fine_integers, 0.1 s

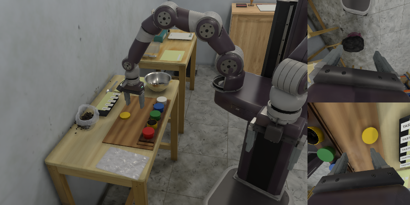R 221 -579 73, -1 1 -100, 25 -97 -1, 68. L 404 89 280, 0 0 -100, 0 100 0, 94. Base. Camera 934 162 755, -63 -55 -55, -63 77 -4
22069,-57944,7291,-31072,-3962,71,6820,40387,8938,28026,-5,-31406,-17,9400,0,0,0

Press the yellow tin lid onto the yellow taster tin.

24761,-60828,7270,-31140,-3974,-10,6820,40373,8929,28003,-3,-31402,-19,9400,-13,-15,1
